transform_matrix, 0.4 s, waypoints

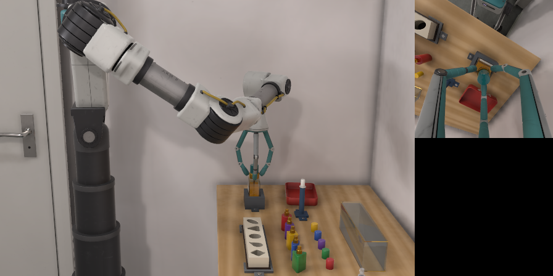R 500 90 106, -1 0 -100, 15 99 0, 39, tips 0 -26 200, 22 13 199, -23 13 199. Base. Camera 154 -1586 684, 11 96 -26, 99 -12 0
matrix: -0.988 0.155 -0.008 0.500 0.155 0.988 -0.002 0.090 0.007 -0.003 -1.000 0.106; gripper: 0.039; thumb: 0.000 -0.026 0.200; index: 0.022 0.013 0.199; middle: -0.023 0.013 0.199
base: 0.000 0.000 0.000

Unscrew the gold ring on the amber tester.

matrix: -0.991 0.137 0.000 0.500 0.137 0.991 -0.002 0.089 0.000 -0.002 -1.000 0.105; gripper: 0.028; thumb: 0.000 -0.019 0.199; index: 0.018 0.010 0.199; middle: -0.019 0.010 0.199
base: 0.001 0.000 0.000
